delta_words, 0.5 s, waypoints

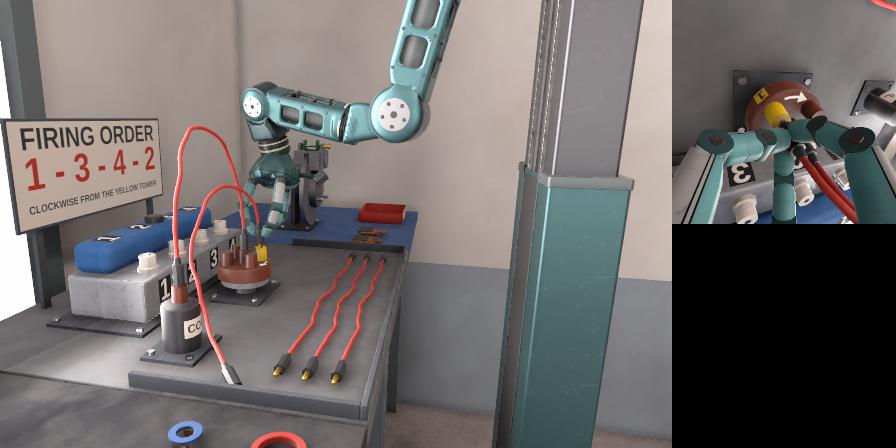R -134 215 879, -14 91 -38, -53 -40 -75, 5, tips 0 -3 145, 11 6 150, -14 8 150. Base. Camera 1130, 0 22 98, 100 -2 0

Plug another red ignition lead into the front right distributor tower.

R down 4 near 1 tipaway 0 open 21t500518485i462479462m539478463 B500500500
